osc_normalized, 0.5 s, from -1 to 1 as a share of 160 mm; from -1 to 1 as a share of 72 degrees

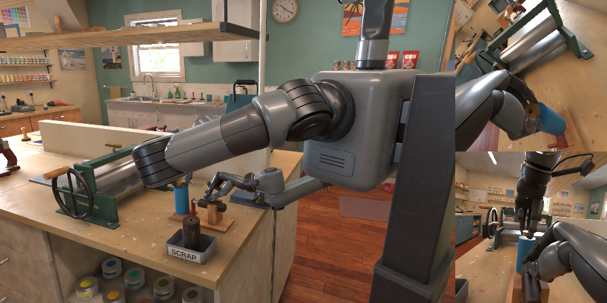R 457 155 103, 39 62 -68, 86 1 51, 0, tips 16 40 123, 24 49 125, 6 51 125, -13 41 62. L 560 198 139, -1 0 -100, -82 -57 1, 24, tips 17 -26 123, 25 -67 124, 6 -67 124, -13 -40 62. Base. Camera -234 692 529, 71 -64 -29, -67 -74 -1

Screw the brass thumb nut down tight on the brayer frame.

[0.000, 0.000, 0.000, 0.000, 0.000, 0.000, 1.00, 0.000, 0.000, 0.000, 0.000, 0.000, 0.000, 0.000, 0.000, 0.000, 0.000, 0.000, 0.000, -0.013, -0.004, -0.005, -0.006, -0.003, -0.776, 0.80, 0.000, 0.000, 0.000, 0.000, 0.000, 0.000, 0.000, 0.000, 0.000, 0.000, -0.003, -0.018, 0.000, 0.000, 0.000]
